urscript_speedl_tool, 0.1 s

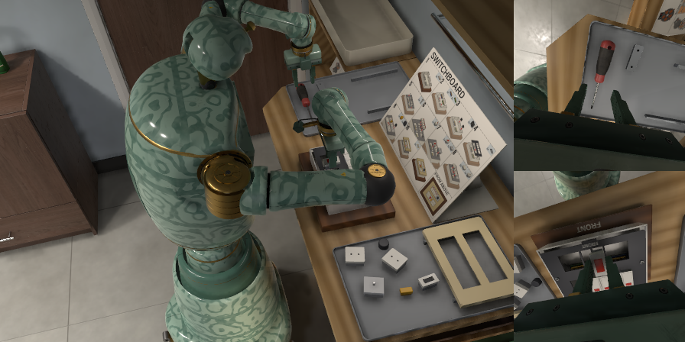R 86 1123 1041, 1 100 0, -17 0 99, 23. L 31 1132 1412, 0 100 0, 98 0 19, 44. Base. Camera 1242, -8 74 67, 99 11 0

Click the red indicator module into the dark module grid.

speedl(in_tool([0.002, -0.003, 0.025, 0.00, 0.00, 0.00]), a=5) # right
rq_move(255) # right
speedl(in_tool([0.000, 0.000, 0.000, 0.00, 0.00, 0.00]), a=5) # left
rq_move(153) # left
set_base([0.000, 0.000, 0.00])
